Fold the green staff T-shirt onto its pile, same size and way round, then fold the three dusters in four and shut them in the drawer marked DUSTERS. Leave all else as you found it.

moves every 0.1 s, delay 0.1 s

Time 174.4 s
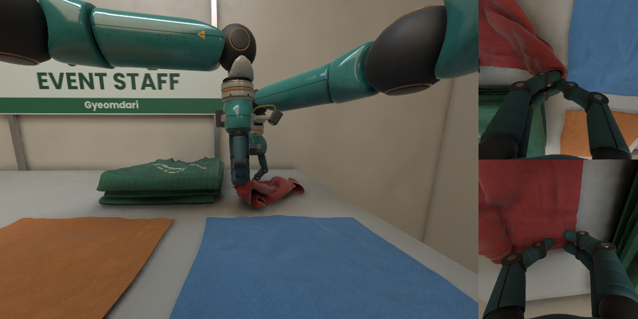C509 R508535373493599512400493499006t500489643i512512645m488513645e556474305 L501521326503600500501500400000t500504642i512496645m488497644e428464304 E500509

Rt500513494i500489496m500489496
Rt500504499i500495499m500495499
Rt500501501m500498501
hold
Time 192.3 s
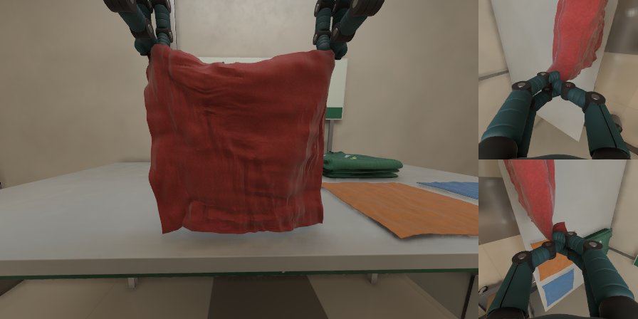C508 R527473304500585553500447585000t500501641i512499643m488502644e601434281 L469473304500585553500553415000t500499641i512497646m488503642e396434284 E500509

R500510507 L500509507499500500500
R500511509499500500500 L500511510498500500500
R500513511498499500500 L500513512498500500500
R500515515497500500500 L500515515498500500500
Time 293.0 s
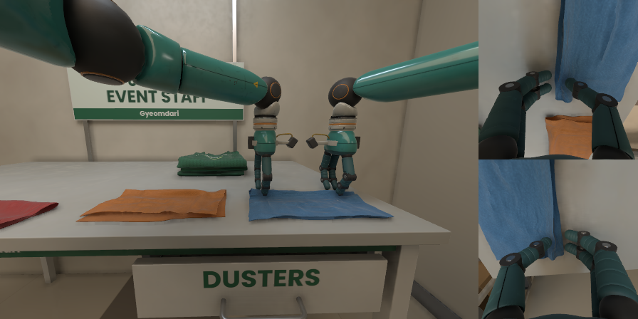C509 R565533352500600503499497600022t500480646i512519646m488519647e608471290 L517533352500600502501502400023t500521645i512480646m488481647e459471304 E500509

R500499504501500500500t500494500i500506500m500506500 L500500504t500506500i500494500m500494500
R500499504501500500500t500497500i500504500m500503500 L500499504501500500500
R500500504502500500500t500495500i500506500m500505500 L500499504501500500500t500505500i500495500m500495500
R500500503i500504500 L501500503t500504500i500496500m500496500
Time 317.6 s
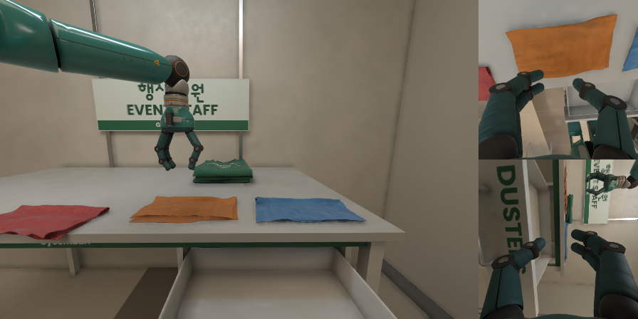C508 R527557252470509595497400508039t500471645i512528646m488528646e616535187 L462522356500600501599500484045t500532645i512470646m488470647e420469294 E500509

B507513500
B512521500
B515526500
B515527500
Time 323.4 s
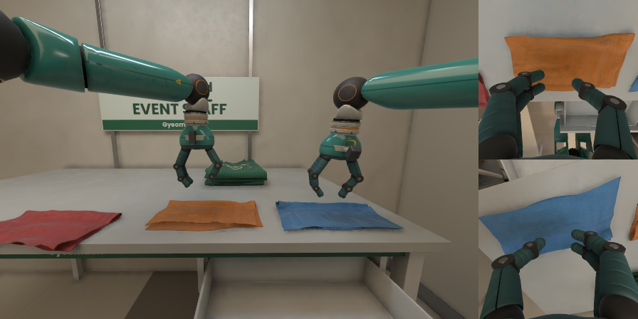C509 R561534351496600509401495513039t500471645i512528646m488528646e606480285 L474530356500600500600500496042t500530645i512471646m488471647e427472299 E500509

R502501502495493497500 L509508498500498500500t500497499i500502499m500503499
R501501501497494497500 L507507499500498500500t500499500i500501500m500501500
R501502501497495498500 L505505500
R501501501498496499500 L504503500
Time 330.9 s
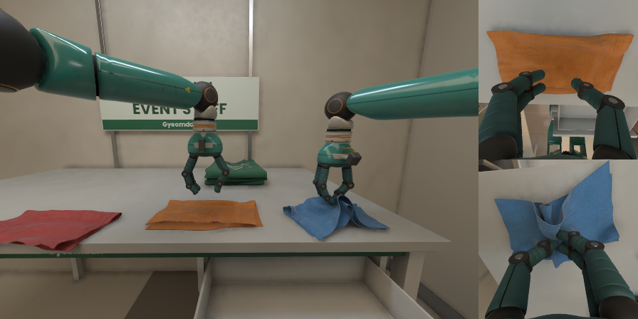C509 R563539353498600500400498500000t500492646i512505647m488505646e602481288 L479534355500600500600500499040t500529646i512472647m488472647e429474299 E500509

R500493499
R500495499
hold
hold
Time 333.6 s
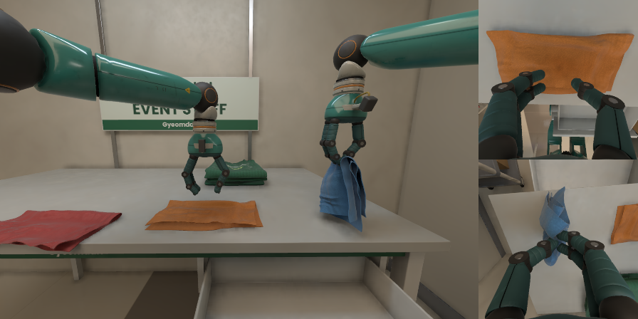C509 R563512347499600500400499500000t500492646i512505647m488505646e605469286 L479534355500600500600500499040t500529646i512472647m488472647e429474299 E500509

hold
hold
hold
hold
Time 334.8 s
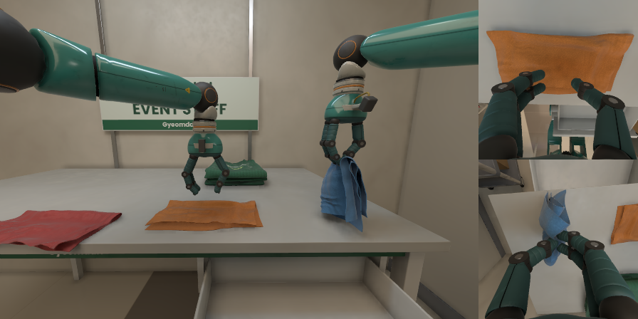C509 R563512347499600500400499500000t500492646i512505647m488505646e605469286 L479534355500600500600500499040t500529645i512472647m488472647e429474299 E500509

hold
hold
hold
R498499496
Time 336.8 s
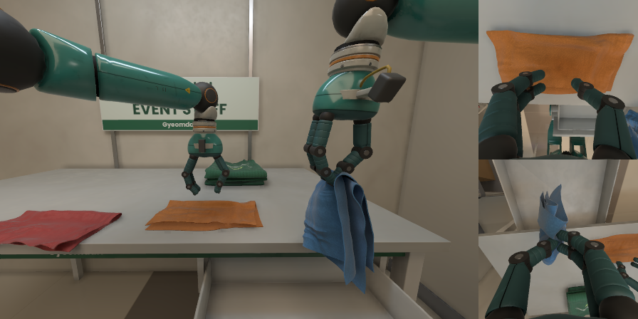C509 R536515311494600507400494500000t500492646i512505647m488505646e609472283 L479534355500600500600500499040t500529646i512472647m488472647e429474299 E500509

R474514485500500502500
R475516491500500502500
R476517496500500502500
R477520498500500503500
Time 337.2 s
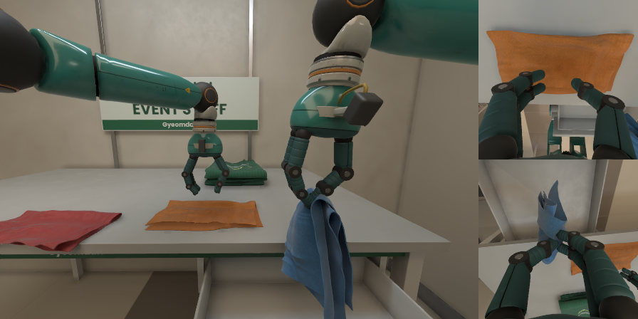C509 R525522307491599507400491500000t500492646i512505647m488505646e603477288 L479534355500600500600500499040t500529646i512472647m488472647e429474299 E500509

R477524499
R478528499500499502500
R480529500500499503500
R485527501501500503500
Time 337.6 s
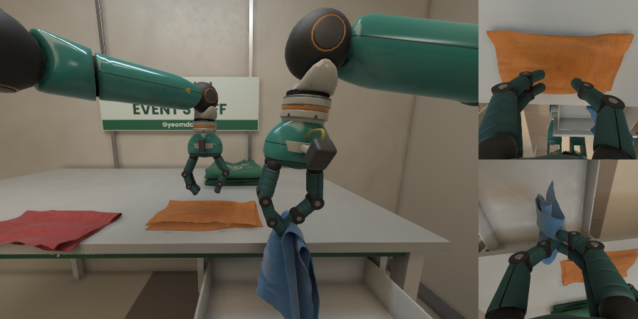C509 R516533307487599506401487499000t500492646i512505647m488505646e596485290 L479534355500600500600500499040t500529646i512472647m488472647e429474299 E500509

R490526501501500502500
R493524502500500502500
R494522504500500502500
R496518505500500502500
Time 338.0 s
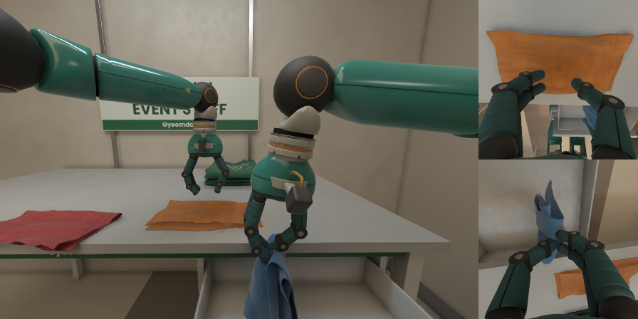C509 R512544308485599507401485500000t500492646i512505647m488505646e594492290 L479534355500600500600500499040t500529646i512472647m488472647e429474299 E500509

R498516505
R499513504500500501500
R499509503
R500504502
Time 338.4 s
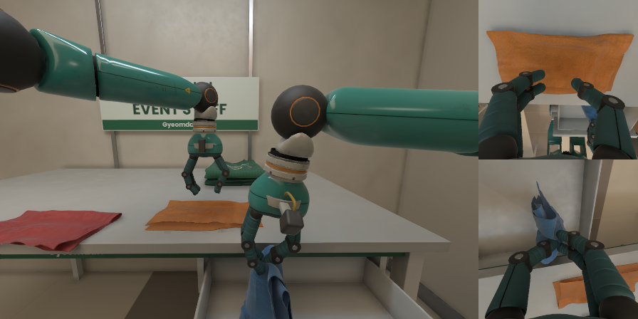C509 R511550309483598506401483499000t500492646i512505647m488505646e594495289 L479534355500600500600500499040t500529646i512472647m488472647e429474299 E500509

R500501501501500500500
hold
hold
hold
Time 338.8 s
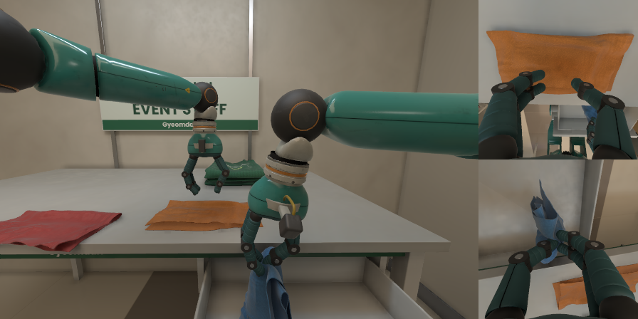C509 R511550310483598507401483499000t500492646i512505647m488505646e594495289 L479534355500600500600500499040t500529645i512472647m488472647e429474299 E500509

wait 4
R501503500500500501500
R501506501
R501508501500500502500t500527484
R502510501500500502500
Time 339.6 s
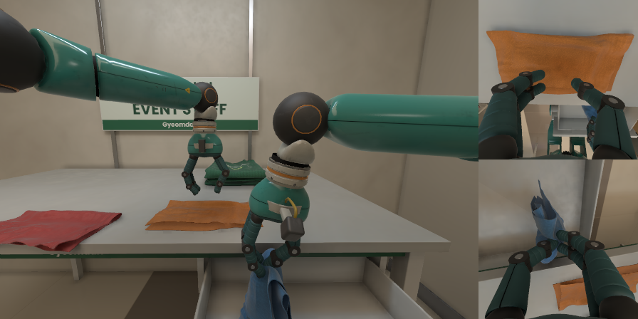C509 R511551310482598507402482499000t500492646i512505647m488505646e595496288 L479534355500600500600500499040t500529646i512472647m488472647e429474299 E500509

R506510502500500502500
R509510502500500503500
R513509502500500503500
R516508502500500502500
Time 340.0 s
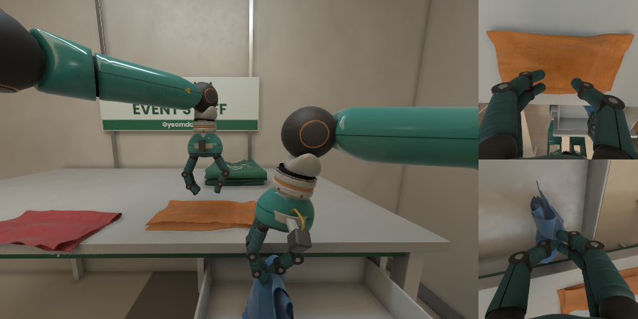C509 R515556311478597507403478499000t500492646i512505647m488504646e600498284 L479534355500600500600500499040t500529646i512472647m488472647e429474299 E500509

R517507501500500502500
R518507501500499502500e517497490
R517507501500499502500e516496490
R517507501500500502500
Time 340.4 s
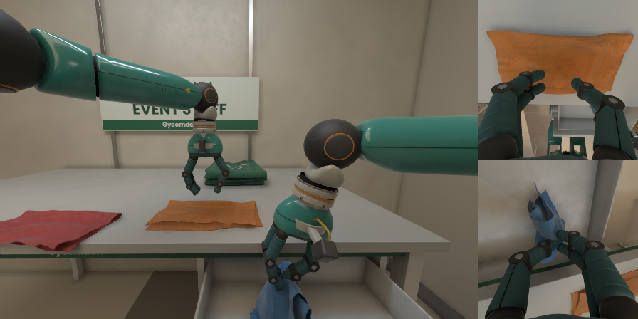C509 R521559311475597507403475499000t500492646i512505647m488504646e607498280 L479534355500600500600500499040t500529646i512472647m488472647e429474299 E500509

R517507500
R517507500500500501500
R516507500500500502500
R516508500500500502500
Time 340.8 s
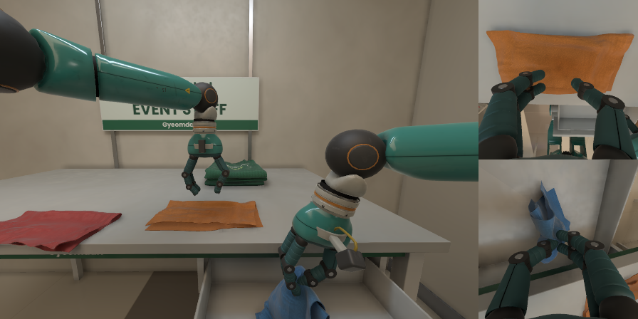C509 R529562311473596507404473499000t500492646i512505647m488504646e613498275 L479534355500600500600500499040t500529646i512472647m488472647e429474299 E500509

R515509500
R513509500500500501500
R511508500
R510507500500500501500
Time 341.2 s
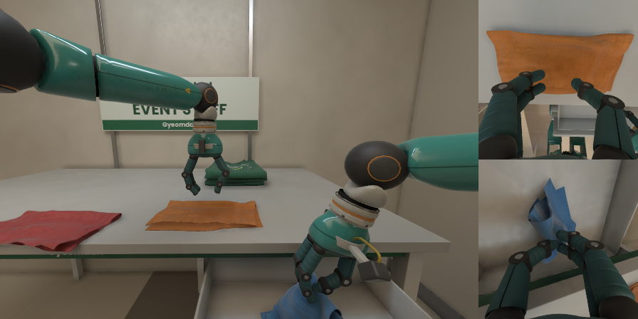C509 R535566311471595507404471499000t500492646i512505647m488504646e616498271 L479534355500600500600500499040t500529646i512472647m488472647e429474299 E500509

R507505500
R505504500500500501500
hold
R501501500
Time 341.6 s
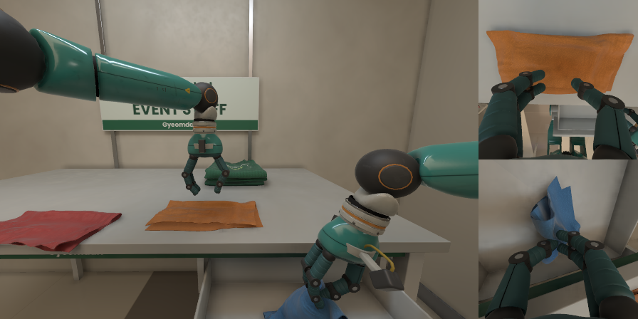C509 R537568311469595507405469499000t500492646i512505647m488504646e618498269 L479534355500600500600500499040t500529645i512472647m488472647e429474299 E500509

hold
hold
hold
hold
hold
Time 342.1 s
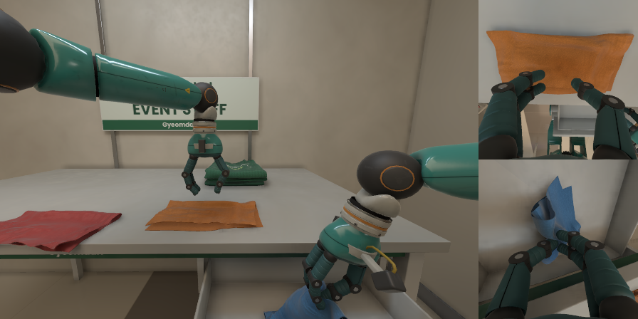C509 R538568311469595507405469499000t500492646i512505647m488504646e618498269 L479534355500600500600500499040t500529646i512472647m488472647e429474299 E500509

R501501500
R503503500500500501500
R506505500
R509507500500500502500
R511509500501500502500
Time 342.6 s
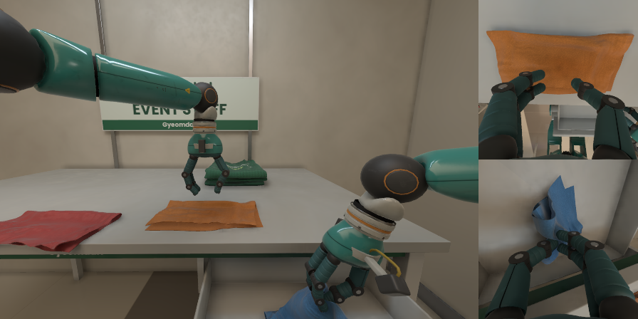C509 R540570311468594507405468499000t500492646i512505647m488504646e620498267 L479534355500600500600500499040t500529646i512472647m488472647e429474299 E500509

R512510501501500502500
R512511500501499503500
R512511500501499503500
R513511500500500502500
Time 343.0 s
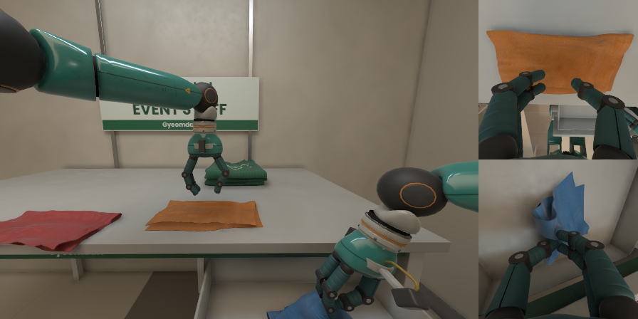C509 R545575311464593508407464497000t500492646i512505647m488504646e623499263 L479534355500600500600500499040t500529646i512472647m488472647e429474299 E500509

R513511501500500502500
R513512500500500503500
R512511500501500504500
R513511501501500504500
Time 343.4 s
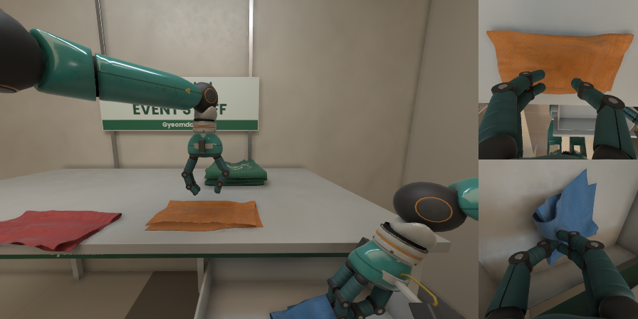C509 R550579312460591508408460497000t500492646i512505647m488504646e625500259 L479534355500600500600500499040t500529646i512472647m488472647e429474299 E500509

R513511501500500503500
R514510501500500503500
R514508501500499503500
R512506500500499502500
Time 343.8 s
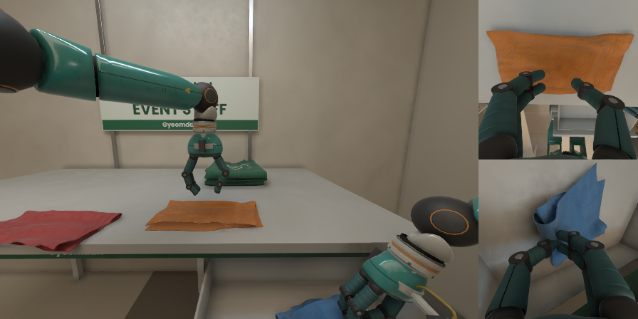C509 R556584312455589508410456497000t500492646i512505647m488504646e627501256 L479534355500600500600500499040t500529646i512472647m488472647e429474299 E500509

R510505500500500502500
R508504500
R506502501500500501500
R503500501
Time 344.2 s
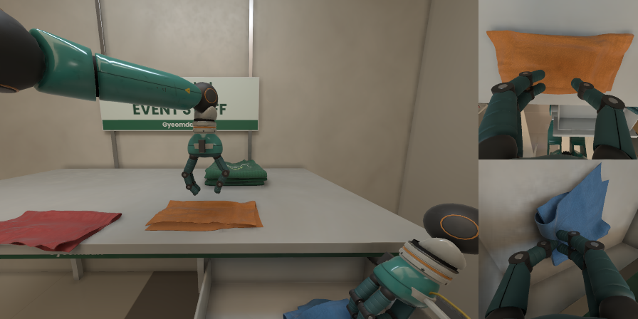C509 R559585312453588508411454496000t500492646i512505647m488504646e628501254 L479534355500600500600500499040t500529646i512472647m488472647e429474299 E500509

R501500500
hold
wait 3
R500500500500500499500
R500500500500500497500t500521489i500485492m500486493
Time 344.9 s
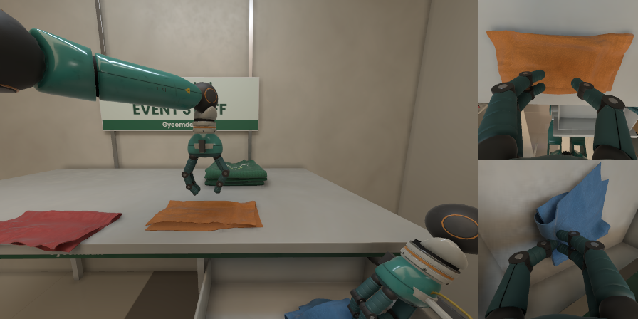C509 R560585312454588508411454496000t500492646i512505647m488504646e628501254 L479534355500600500600500499040t500529646i512472647m488472647e429474299 E500509

R500500500500500497500t500508496i500496497m500497498
R500500500500501497500t500497499i500506499m500506500
R501500500500501496500i500504499
R501499500500500495500t500491500i500510500m500510501
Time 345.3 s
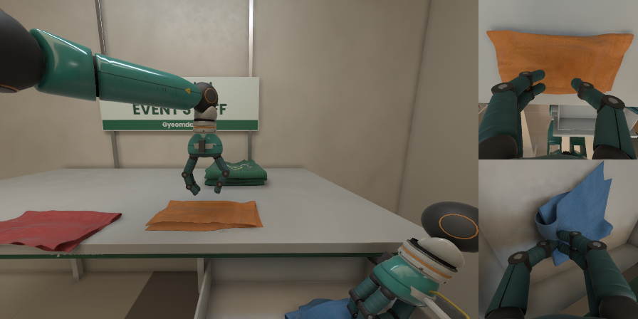C509 R560585312460591508409460497003t500489645i512509646m488509646e627500255 L479534355500600500600500499040t500529646i512472647m488472647e429474299 E500509

R501500500500500494500t500495501i500506501m500506501
R501500500500500494500t500493500i500508500m500508500
R502499500500501493500t500496500i500504500m500504500e498495507
R502499500500501493500t500493500i500506500m500506500
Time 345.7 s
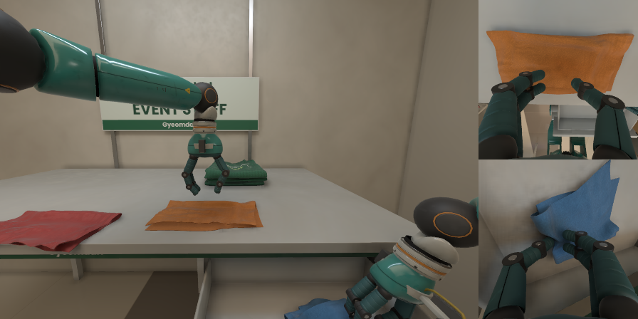C509 R561585312467594509406467498017t500483645i512516646m488516647e626499258 L479534355500600500600500499040t500529646i512472647m488472647e429474299 E500509

R502499500500500493500t500496500i500504500
R501498499499500494500t500495500i500505500m500505500
R501496500500501495500i500504500m500504500
R501493500500501495500t500497500
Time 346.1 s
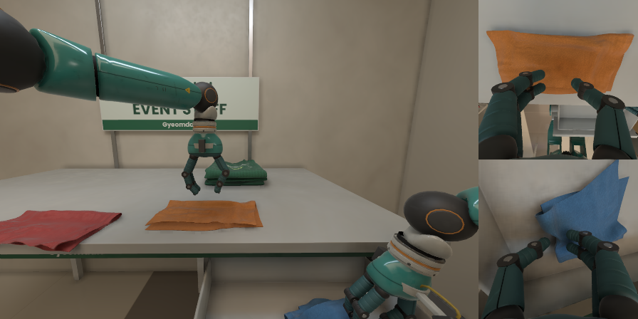C509 R562584312476597509403476499028t500477645i512522647m488522647e625498260 L479534355500600500600500499040t500529646i512472647m488472647e429474299 E500509

R501490499500501495500t500498500i500502500m500502500
R501489499500500495500
R501490499500500496500
R500491499500500497500
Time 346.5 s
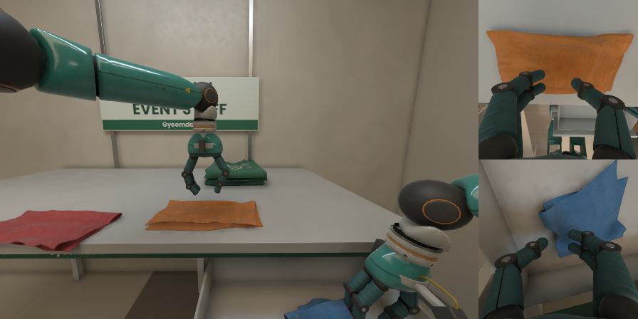C509 R562579312483598509401483499031t500475645i512524647m488523647e625495261 L479534355500600500600500499040t500529646i512472647m488472647e429474299 E500509

R499491499500500498500
R500491499
R500491499500500499500
R499491499500500498500
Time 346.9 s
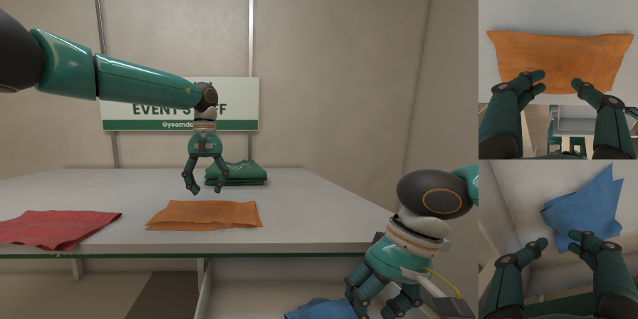C509 R562576311485598509401485499031t500475645i512524647m488524647e626493262 L479534355500600500600500499040t500529646i512472647m488472647e429474299 E500509

R499491499
R500491499500500499500
R500491499500500498500
R500492499
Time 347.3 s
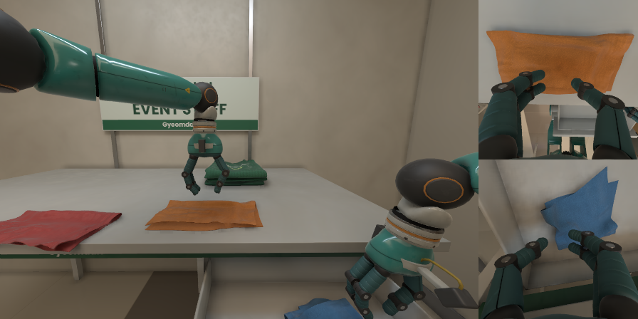C509 R562572311488599509401488499031t500475645i512524647m488524647e626492262 L479534355500600500600500499040t500529646i512472647m488472647e429474299 E500509

R500494499
R500495499499500499500
R500496499
R499497499
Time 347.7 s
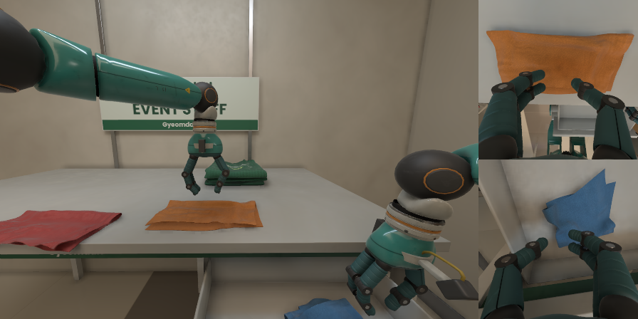C509 R562570310489599508401489499031t500475645i512524647m488524647e626490263 L479534355500600500600500499040t500529646i512472647m488472647e429474299 E500509

R500498500
hold
R500499500
hold
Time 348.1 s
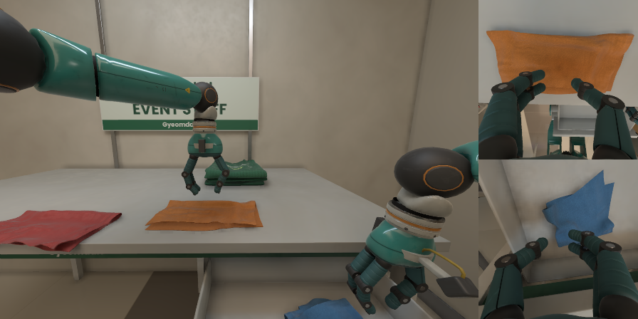C509 R562569310489599508401489499031t500475645i512524647m488524647e626490263 L479534355500600500600500499040t500529646i512472647m488472647e429474299 E500509

R500500500
hold
R498501498
R495501496
R492501494
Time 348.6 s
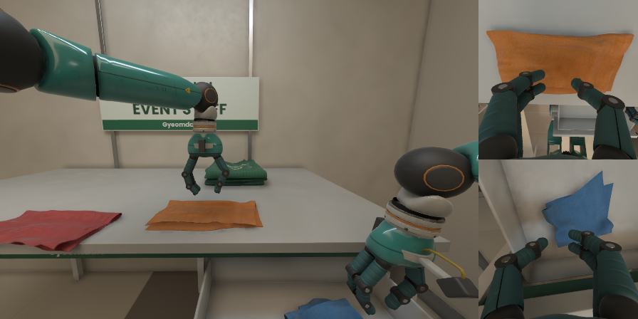C509 R561569310489599508401489499031t500475645i512524647m488524647e626490263 L479534355500600500600500499040t500529646i512472647m488472647e429474299 E500509

R489501492499500501500
R487502490499500502500
R485504489499500503500
R483505488498500503500
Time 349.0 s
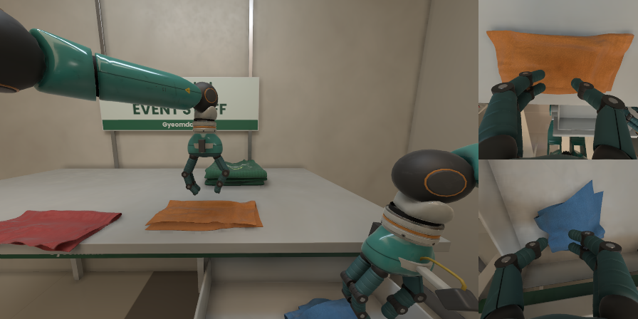C509 R556570305487599507401487499031t500475645i512524647m488524647e625493263 L479534355500600500600500499040t500529646i512472647m488472647e429474299 E500509

R483505487498500502500
R483506487499500502500
R483507487499500503500
R483507488498500503500
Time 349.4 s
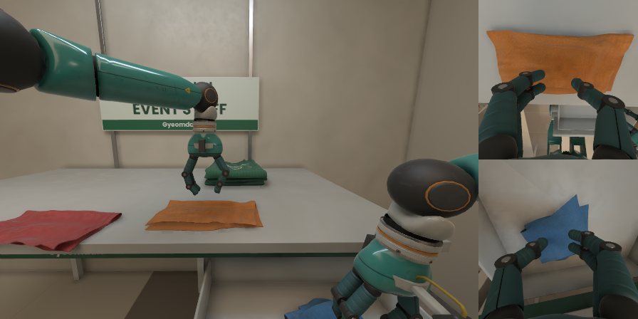C509 R547573299482598505402482500031t500475645i512524647m488524647e623497264 L479534355500600500600500499040t500529646i512472647m488472647e429474299 E500509

R483507489498500502500
R482507488499500502500
R482508487499500502500e493509503
R482510487498500503500e493510503
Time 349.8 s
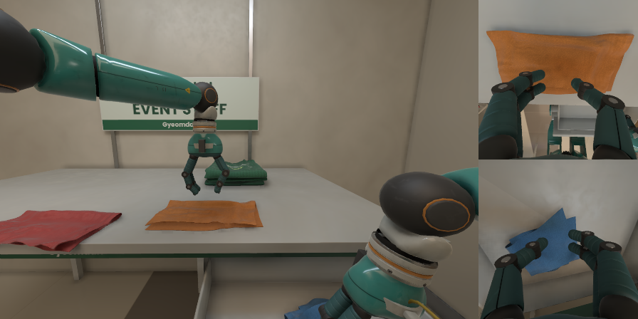C509 R541576294480598503402480500031t500475645i512524647m488524647e620502265 L479534355500600500600500499040t500529646i512472647m488472647e429474299 E500509

R483511488498500503500
R486513490498500502500
R488511493499500502500
R492512495
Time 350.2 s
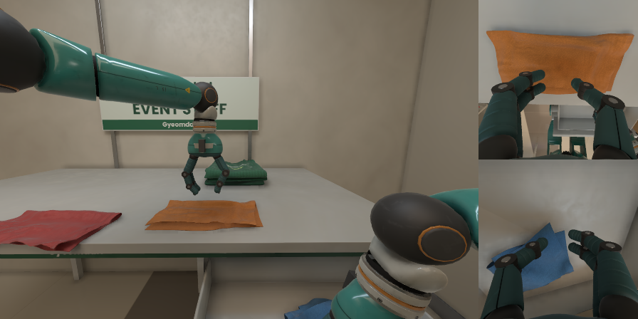C509 R534581290476597500403476501031t500475645i512524647m488524647e616507266 L479534355500600500600500499040t500529646i512472647m488472647e429474299 E500509

R495512497
R498510498
R499508499
hold
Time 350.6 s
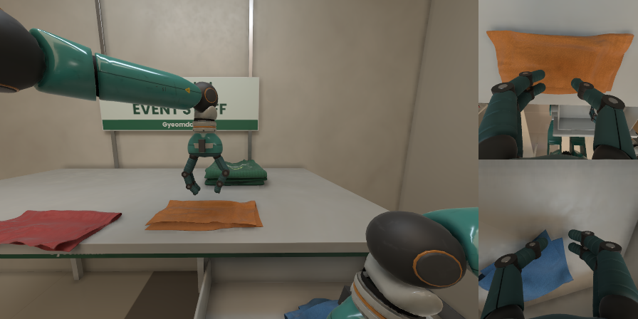C509 R533585289476597500403476501031t500475645i512524647m488524647e615510265 L479534355500600500600500499040t500529646i512472647m488472647e429474299 E500509

hold
hold
R500501500
R500502500
R500502500
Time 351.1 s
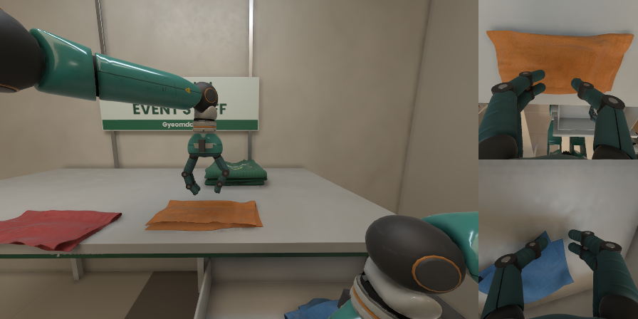C509 R533586289476597500403476501031t500475645i512524647m488524647e615510265 L479534355500600500600500499040t500529646i512472647m488472647e429474299 E500509

hold
hold
R500501500
R500502500
R500502500
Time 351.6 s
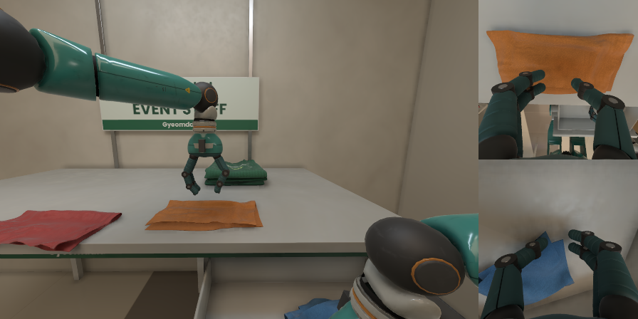C509 R533587289476597500403476501031t500475645i512524647m488524647e615511265 L479534355500600500600500499040t500529646i512472647m488472647e429474299 E500509

hold
hold
R500501500
R500502500
R500502500
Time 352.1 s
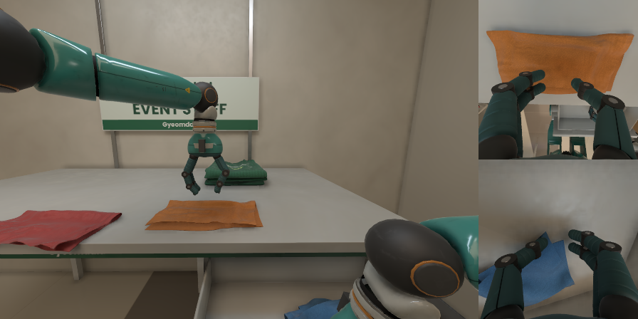C509 R533587289476597500403476501031t500475645i512524647m488524647e615511265 L479534355500600500600500499040t500529646i512472647m488472647e429474299 E500509

hold
hold
R500501500
R500502500
hold
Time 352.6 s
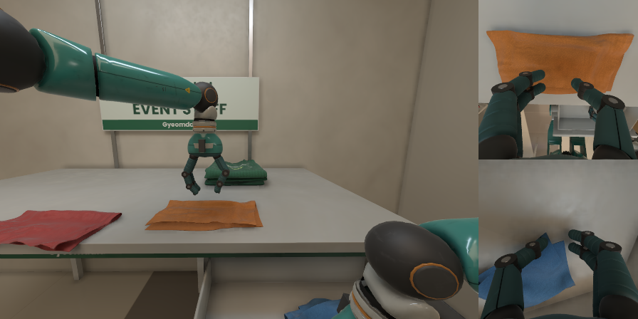C509 R533588289476597500403476501031t500475645i512524647m488524647e614511265 L479534355500600500600500499040t500529646i512472647m488472647e429474299 E500509

hold
hold
R500502500
hold
R500502500
R500502500t500499501
Rt500498501
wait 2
R499502500t500497501
R498502500
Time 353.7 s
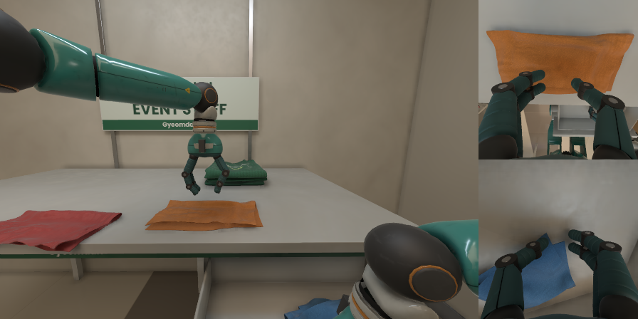C509 R532588289477597500403477501031t500476645i512524647m488524647e614511265 L479534355500600500600500499040t500529646i512472647m488472647e429474299 E500509

R496502500
R494502501
R493502501t500498501
R493502501
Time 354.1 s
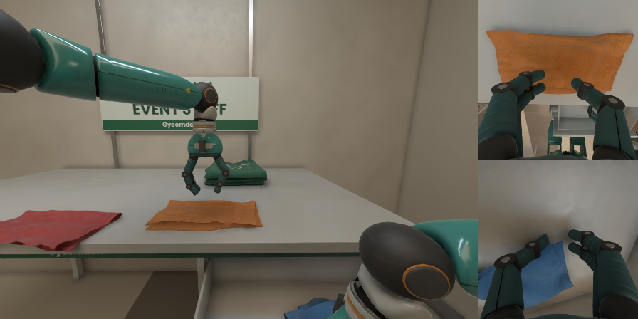C509 R531588290477597500403477501032t500474645i512524647m488524647e613512266 L479534355500600500600500499040t500529646i512472647m488472647e429474299 E500509

R493502502
R493502502
R493502503
R493502504
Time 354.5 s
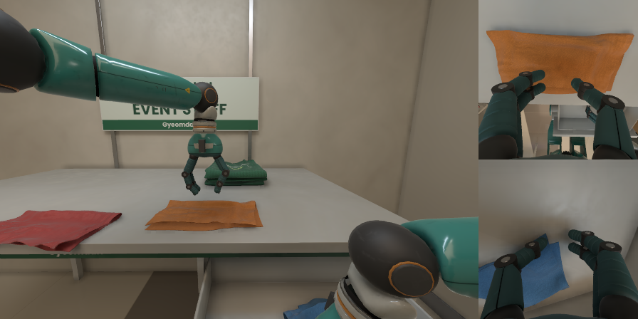C509 R528588291477597500403477501033t500474646i512524647m488524647e611513268 L479534355500600500600500499040t500529646i512472647m488472647e429474299 E500509

R494502504t500500501
R495502505
R496501506
R497501506
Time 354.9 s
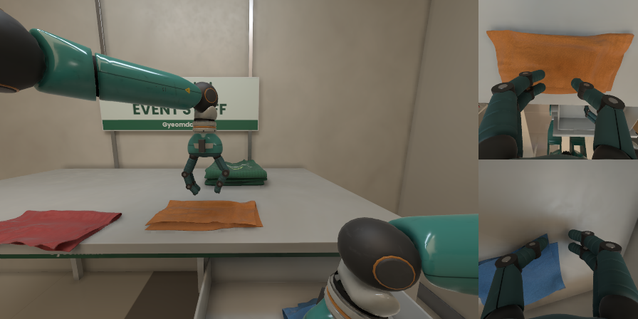C509 R526588292477597500403477501032t500475646i512524647m488524647e609514269 L479534355500600500600500499040t500529646i512472647m488472647e429474299 E500509

R498501505t500499500
hold
R499501502
Rt500499500
